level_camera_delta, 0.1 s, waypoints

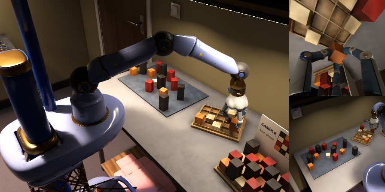R 392 727 839, 10 99 -7, 86 -12 -49, 37, tips 0 -25 145, 25 13 145, -24 13 146. Base. Camera 817, -1 57 82, 100 2 0

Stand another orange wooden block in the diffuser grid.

R502508498500500499486t500506497i486496495m514496495 B500500500
